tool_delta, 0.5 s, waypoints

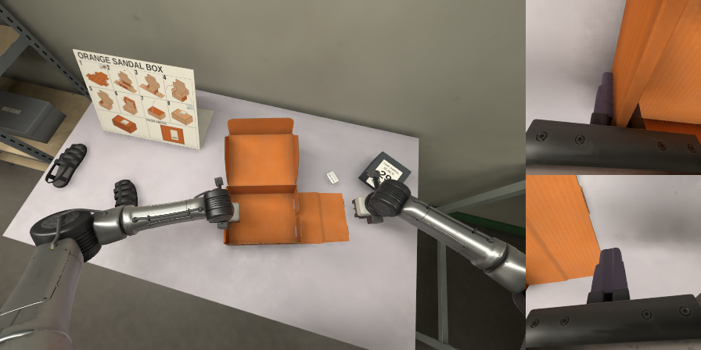R 324 728 152, 0 100 0, 100 0 2, 0. L -120 765 142, 0 100 0, 100 0 2, 6. Base. Head 0 69. Camera 804, 0 93 36, 100 0 0

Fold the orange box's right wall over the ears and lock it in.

R499490560500500500500 L500500505500500500499 B500500500 E499500
